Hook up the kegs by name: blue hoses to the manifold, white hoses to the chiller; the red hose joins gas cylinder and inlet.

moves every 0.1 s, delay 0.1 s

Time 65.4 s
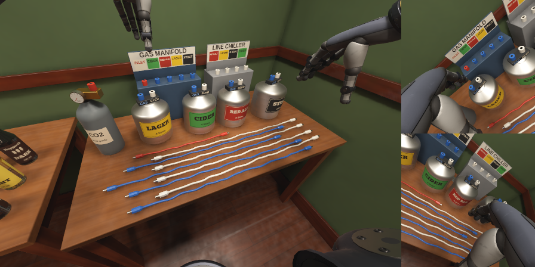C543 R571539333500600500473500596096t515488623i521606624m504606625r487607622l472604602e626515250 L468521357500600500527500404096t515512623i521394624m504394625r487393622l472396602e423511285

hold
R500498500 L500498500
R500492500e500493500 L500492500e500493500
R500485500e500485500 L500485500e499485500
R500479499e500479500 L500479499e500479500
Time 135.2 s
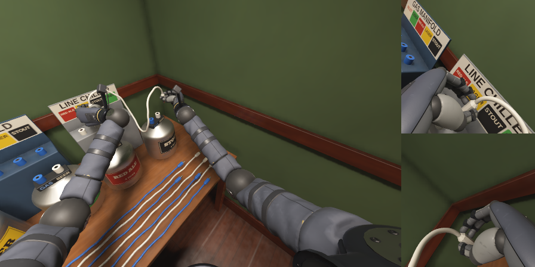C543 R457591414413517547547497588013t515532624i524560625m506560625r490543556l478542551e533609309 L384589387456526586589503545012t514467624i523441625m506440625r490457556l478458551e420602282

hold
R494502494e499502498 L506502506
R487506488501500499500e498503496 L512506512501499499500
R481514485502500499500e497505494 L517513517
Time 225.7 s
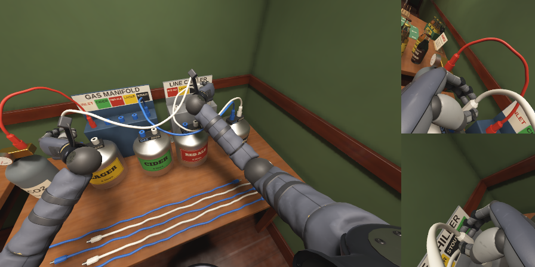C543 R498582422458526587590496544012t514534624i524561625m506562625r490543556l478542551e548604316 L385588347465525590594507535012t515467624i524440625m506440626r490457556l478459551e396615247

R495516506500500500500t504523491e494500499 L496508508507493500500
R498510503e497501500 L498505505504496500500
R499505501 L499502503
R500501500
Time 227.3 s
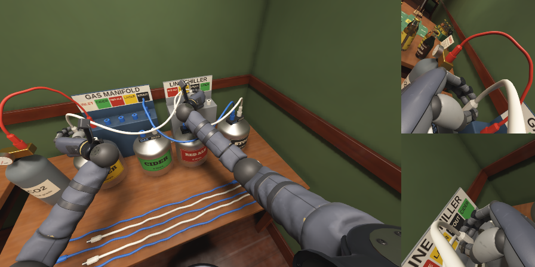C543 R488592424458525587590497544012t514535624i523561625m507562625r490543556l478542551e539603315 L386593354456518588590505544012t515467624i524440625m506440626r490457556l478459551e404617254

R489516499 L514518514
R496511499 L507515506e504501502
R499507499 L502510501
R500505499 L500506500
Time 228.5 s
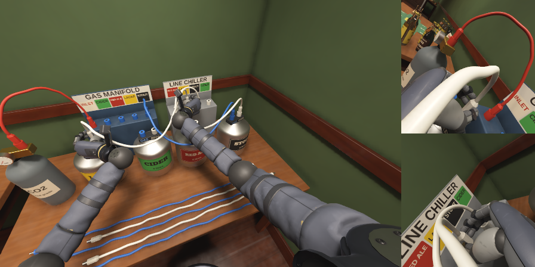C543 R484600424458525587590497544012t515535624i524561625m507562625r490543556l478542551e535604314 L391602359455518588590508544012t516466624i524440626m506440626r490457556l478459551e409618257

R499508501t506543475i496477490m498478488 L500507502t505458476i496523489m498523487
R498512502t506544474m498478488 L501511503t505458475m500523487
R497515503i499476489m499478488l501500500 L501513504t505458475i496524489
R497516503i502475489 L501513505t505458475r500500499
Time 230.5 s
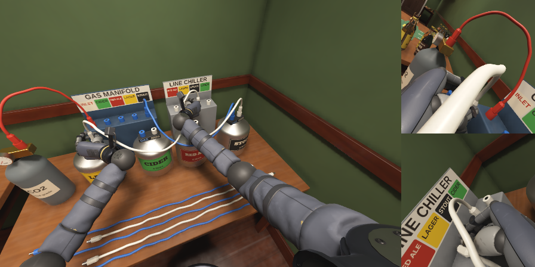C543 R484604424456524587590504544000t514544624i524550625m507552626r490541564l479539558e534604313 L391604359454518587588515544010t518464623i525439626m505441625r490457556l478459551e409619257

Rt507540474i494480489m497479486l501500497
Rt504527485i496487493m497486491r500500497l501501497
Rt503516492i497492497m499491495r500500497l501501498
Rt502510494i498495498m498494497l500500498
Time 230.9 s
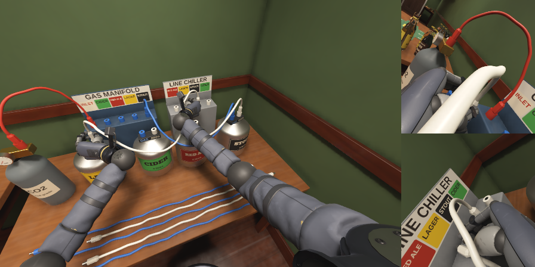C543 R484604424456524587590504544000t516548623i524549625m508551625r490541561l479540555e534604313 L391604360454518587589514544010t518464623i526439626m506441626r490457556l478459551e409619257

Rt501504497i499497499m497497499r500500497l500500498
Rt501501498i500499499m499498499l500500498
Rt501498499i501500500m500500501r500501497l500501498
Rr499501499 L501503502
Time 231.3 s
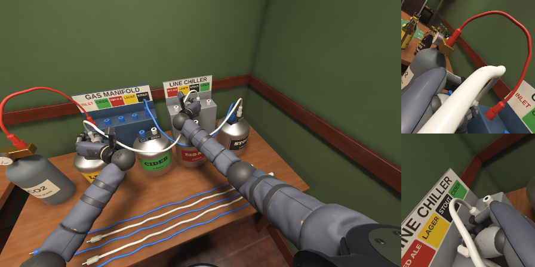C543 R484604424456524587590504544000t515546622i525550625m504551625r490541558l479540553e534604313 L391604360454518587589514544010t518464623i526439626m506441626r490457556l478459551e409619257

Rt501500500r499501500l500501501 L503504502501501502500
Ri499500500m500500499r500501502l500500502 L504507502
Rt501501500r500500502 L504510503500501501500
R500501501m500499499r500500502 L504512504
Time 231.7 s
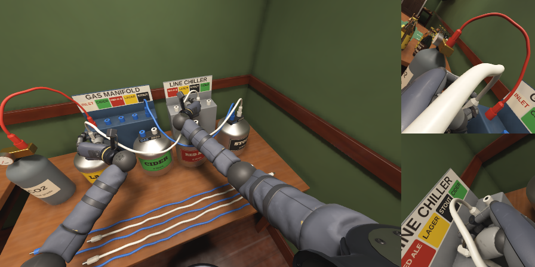C543 R484604425456524587590504544000t515545622i525551626m505551626r490542559l478541553e534604314 L392605360454516587588516544010t518464623i526439626m506440626r490457556l478459551e409619257

Ri500499500l501499501 L503514505
Rr500500501 L503514505499501499500
Rt501501500
Rm501499500 Lt505454471i492529486m498529483
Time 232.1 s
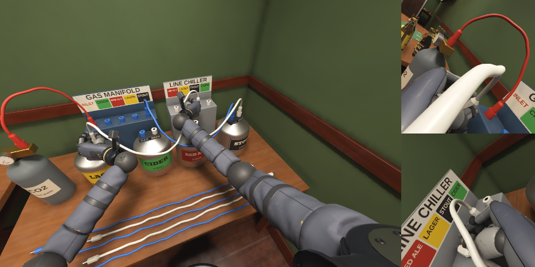C542 R483604425456523587590504544000t515545622i526551626m505551625r490541560l479540554e533604314 L392605360453514587588517544010t518463623i527439626m506439626r490457556l478459551e410619258

Ri499499500 L502513505
hold
Ri499498499 L501513505498501497500
Rt501502500m500498499 L501513505498501496500
L501514505498501496500
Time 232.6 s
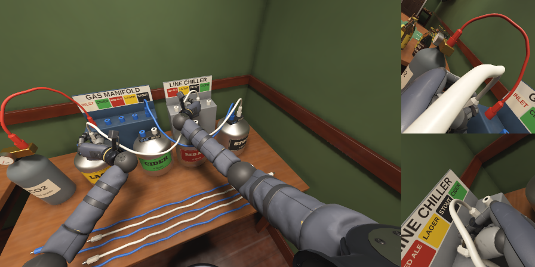C542 R484604425456523587590504544000t515544622i525550626m506551626r490541560l479540554e533604314 L392605360454514587588516544010t518463623i526438626m507439626r490457556l478459551e410619258

L501517506
L502520506
Rt501502499i500501500 L502522506
L502519506
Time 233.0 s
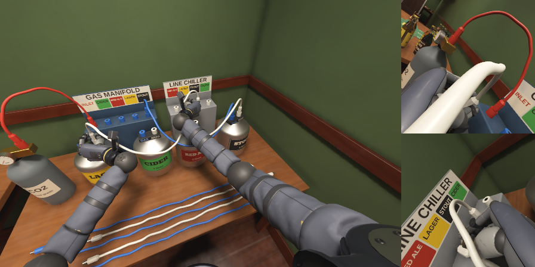C542 R484603425456523587590504544000t515544623i525549625m506550626r490541560l479540554e534604314 L392606361454515587588515544010t519462623i526437627m507438627r490457556l478459551e410620258

L502520506
Rt501502499
Ri501501500 L502520506
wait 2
L501510504
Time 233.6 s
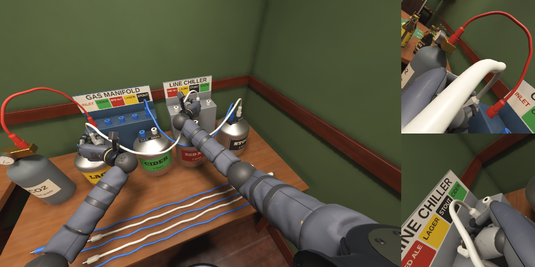C542 R483603425456523587590504544000t515543623i525549625m506550626r490541560l479540554e533604314 L391607361454514587588515544010t520461623i526436627m507438627r490457556l478459551e410620258

L500501501
L500498501e496498500
Ri500502501 L501496501
Rt500501499
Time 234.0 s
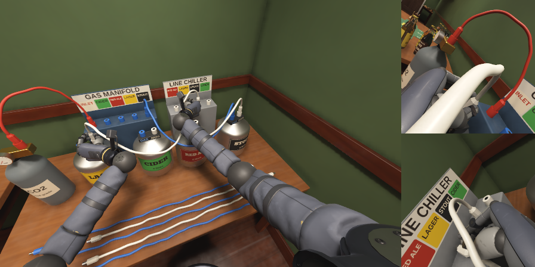C543 R484604424456524587590504544000t515543623i525549625m506550626r490541560l479540554e534604313 L392606359454517587589515544010t518462624i525437627m507439627r490457556l478459551e410619256

L501497502
Rt500501499
hold
R501500500 L501498501
R502496498t500497501i501505501m500503500r500500501l500500501 L501500501
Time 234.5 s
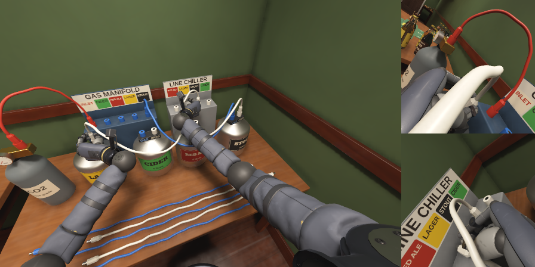C543 R484604424456524587590504544000t515543622i525551626m506550625r490541560l479540554e534604313 L392605359454518587589514543010t517463624i525438627m506439627r490457556l478459551e410619256

R503491496t500488501i502512501m501510500r500499503l500500504 L500502501
R506485491t500483501i502514500m501515500r500499505l500499504
R509480487i501513500l500499504
R511479484i499507499l500500502
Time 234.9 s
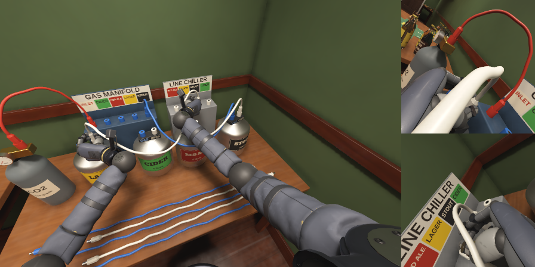C543 R485600422456524587590504544012t515533623i526560627m506559625r490540564l479539558e536606313 L392606359455517587589514543010t517463624i525438627m506439627r490457556l478459551e409619256

R511481482t500498501r500500501
R512483481i498500499
R512484480e515508496
R512486481t500501501
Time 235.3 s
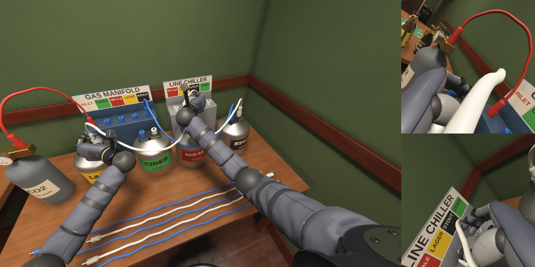C543 R490591414456524587590504544025t515526624i525566626m507566625r490540566l478539560e541610310 L392606359455517587589514543010t518463624i525438627m506439627r490457556l478459551e409619256

R511489484t500501501
R509492489e510503499
R505495493t500501500e510499502
R502498497
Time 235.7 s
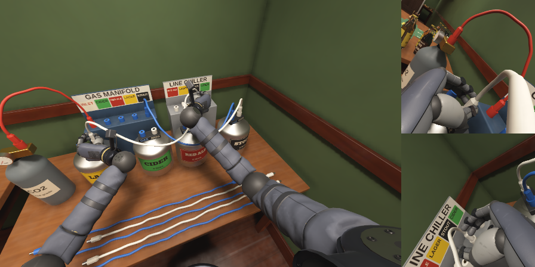C543 R494586408456524587590505544024t515527625i524566625m507566625r490540566l478539560e546612309 L392606359455517587589514543010t518463624i525438627m506439627r490457556l478459551e409619256

hold
hold
hold
hold
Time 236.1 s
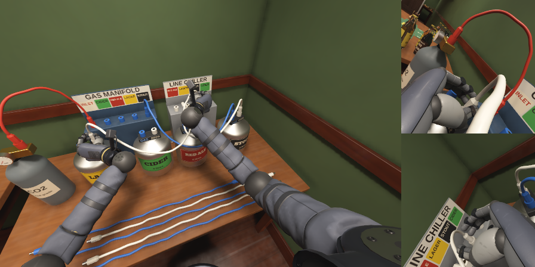C543 R495585406456524587590504544023t515528625i524566625m507566625r490540566l478539560e548612309 L392606359455517587589514543010t518463624i525438627m506439627r490457556l478459551e409619256

hold
R499501501
hold
hold
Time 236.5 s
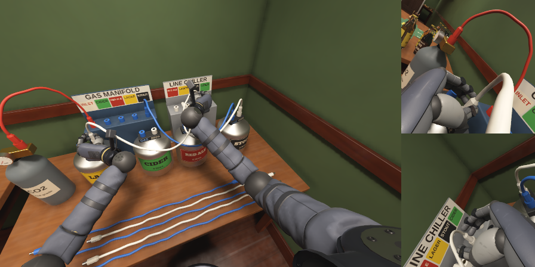C543 R495585406456524587590504544023t515528625i524566625m507566625r490540566l478539560e548612309 L392606359455517587589514543010t518463624i525438627m506439627r490457556l478459551e409619256

R500501501
hold
hold
hold
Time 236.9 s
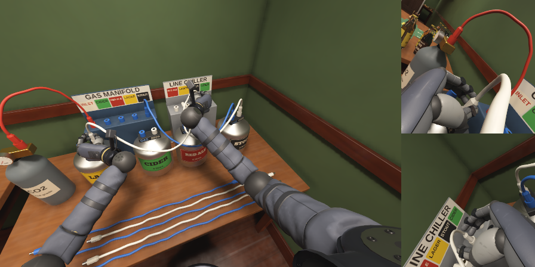C543 R495586406456524587590504544023t515528625i524566625m507566625r490540566l478539560e548612309 L392606359455517587589514543010t518463624i525438627m506439627r490457556l478459551e409619256

hold
hold
hold
R501495499500499500500e505498503 L500503501
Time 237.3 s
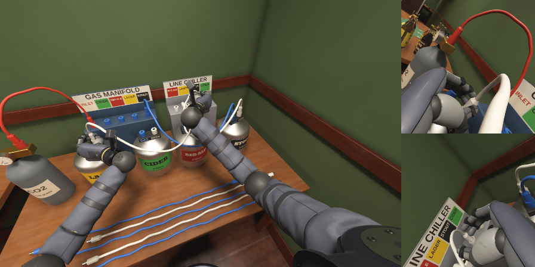C543 R495586406456524587590504544023t515528625i524566625m507566625r490540566l478539560e548612309 L392606359455517587589514543010t518463624i525438627m506439627r490457556l478459551e409619256

R504490496500498500500e512496504 Lt503464480i495524490m498523488r500501502l500500501
R512486493500496500500e519498503 L500504501t499486494i497510496m499509495r500503504l501501503
R519484492500494500500 L501503501t497506500i499499498m499497498r500502508l501502507
R524486492500494500500 L503502498t497509501i499497499m498495499r500501505l500501504
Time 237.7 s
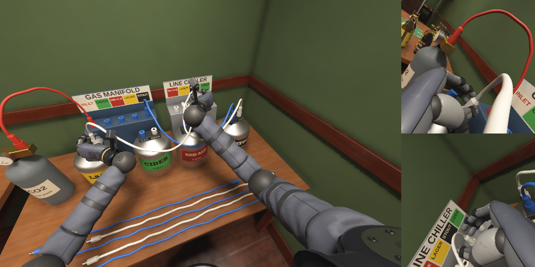C543 R498582404454523585588504547023t515528625i524566625m507566625r490540566l478539560e552611311 L392606359455517588589514543011t518464624i525437627m508439627r490459558l478459552e409619256

R526488493500494500500 L504501493t496510501i499497499m500496499
R527489492500493500500 L506498486t498506501r500500502l500500502
R529491492500493500500e534498494 L508496481t500501500
R530492493500494500500e536497493 L509496478i500501500r500500502
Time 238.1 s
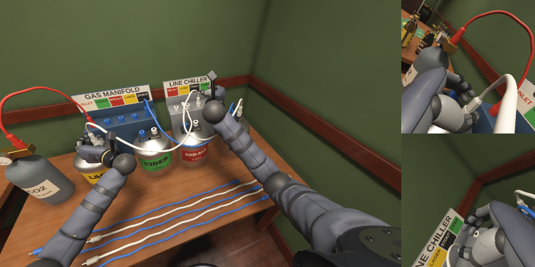C543 R507576401447524581584504554023t515528625i524566625m507566625r490540566l478539560e565612309 L393606357455518588589514543024t515472624i524434625m506434625r490460563l478460556e409621253

R529494493500494500500e535497491 L508496478r500500502l501500501
R529495494500494500500e535497490 L507497479m500501500l501500501
R529496494500494500500e535495488 L507496479
R530496494500493500500 L508494479e502506487
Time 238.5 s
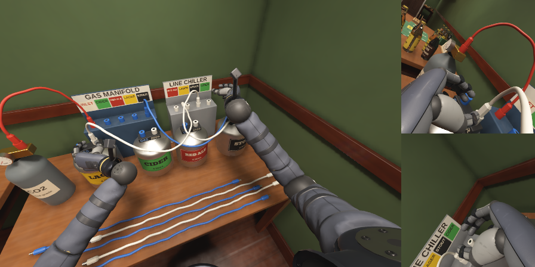C543 R521573397438524575578504563023t515528625i524566625m507566625r490540566l478539560e580611305 L397605346455518588589514543024t515472624i524434625m506434625r490460566l479461559e408623247

R530496494500494500500 L508494479e508509486
R528497495500496500500 L507495481e507508487
R524498496 L505495483
R517499497 L503497488
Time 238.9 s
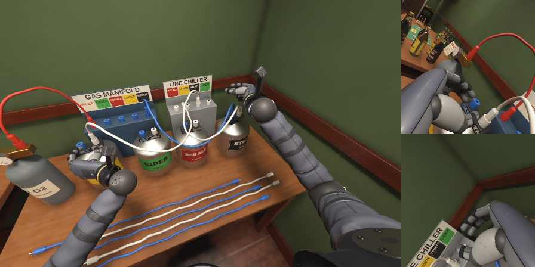C543 R533572395432524569572504569023t515528625i524566625m507566625r490540566l478539560e595607299 L400602338455518588589514543023t515472624i524434625m506435625r490460566l479461559e409626241

R510499498 L501498493e506504495
R504500499 L500499497
hold
hold
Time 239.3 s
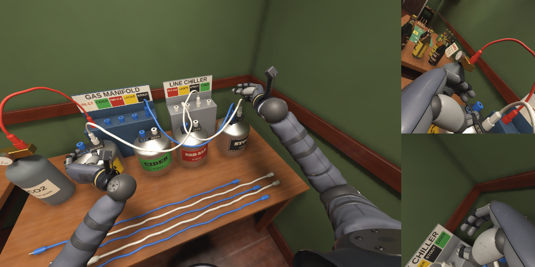C543 R539572394432524569572504569023t515528625i524566625m507566625r490540566l478539560e600606296 L401601334455518588589514543023t515472624i524434625m506435625r490460566l479461559e411628238

hold
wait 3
R501499499
hold
hold
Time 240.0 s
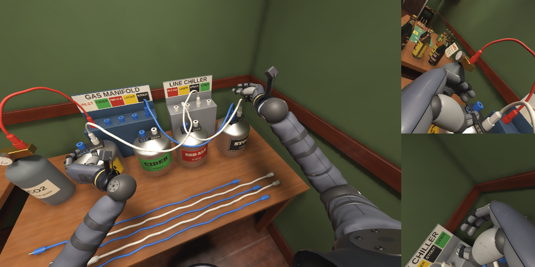C543 R539571394432524569572504569023t515528625i524566625m507566625r490540566l478539560e600606296 L401601334455517588589514543023t515472624i524434625m506435625r490460566l479461559e411627238

hold
R499499501500498499500
R497498501501496497500
R496497501503493494500
R495498502504490491500
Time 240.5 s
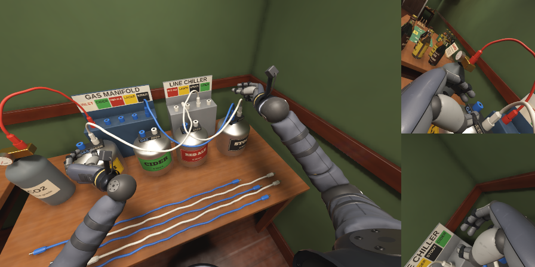C543 R538571394430525567570502571023t515528625i524566625m507566625r490540566l478539560e601605296 L401601334455517588589514543023t515472624i524434625m506435625r490460566l479461559e411627238

R493498502504489489500
R491499502504488488500
R490499502504487488500
R490499501505487488500
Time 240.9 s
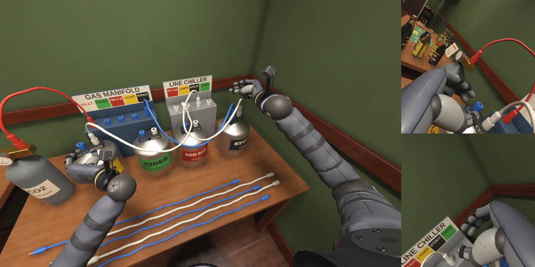C543 R535571394425531559559490580023t515528625i524566625m507566625r490540566l478539560e606599297 L401601334455517588589514543023t515472624i524434625m506435625r490460566l479461559e411627238

R490500500505487488500
R489500501505487488500
R488500501505487489500
R487500500505487489500 L500500500
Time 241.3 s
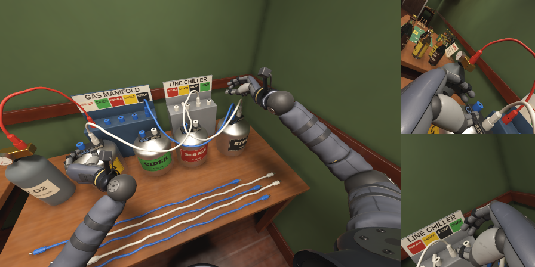C543 R531571394422542546539475589023t515528625i524566625m507566625r490540566l478539560e610591298 L401601334455517588589514543023t515472624i524434625m506435625r490460566l479461559e411627238

R488500500505487489500
R487500499506487488500
R487501499506487488500
R487501499505487489500
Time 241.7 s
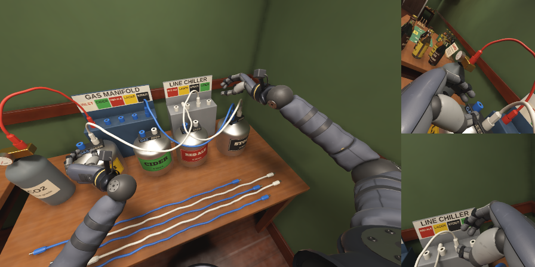C543 R524572394422553533512461591023t515528625i524566625m507566625r490540566l478539560e612584301 L401601334455517588589514543023t515472624i524434625m506435625r490460566l479461559e411628238

R487501499505488489500e499483509
R487501499506488488500e496487510
R487500498506487489500
R486501498506487489500
